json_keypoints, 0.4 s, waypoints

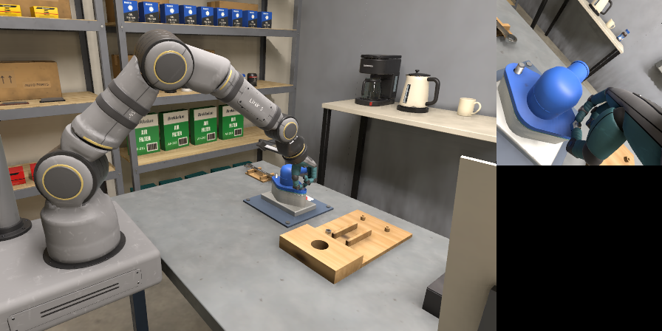R 595 -72 892, 0 0 -100, 100 2 0, 3, tips 13 28 90, 17 49 92, 5 38 63. Base. Camera -43 -661 1266, 57 75 -34, 80 -60 2
{"arm": {"points": [595.0, -72.1, 1011.6, 583.6, -72.2, 891.6, 606.5, -71.9, 891.6], "thumb": [12.5, 28.2, 89.9], "index": [17.1, 49.4, 92.1], "middle": [5.4, 38.0, 62.9]}, "base": [0.0, 0.0, 0.000]}

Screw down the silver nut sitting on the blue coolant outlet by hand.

{"arm": {"points": [594.5, -72.3, 1010.9, 581.4, -72.4, 890.9, 607.6, -72.0, 890.9], "thumb": [15.2, 25.2, 89.9], "index": [14.6, 53.2, 92.0], "middle": [5.4, 37.5, 62.4]}}
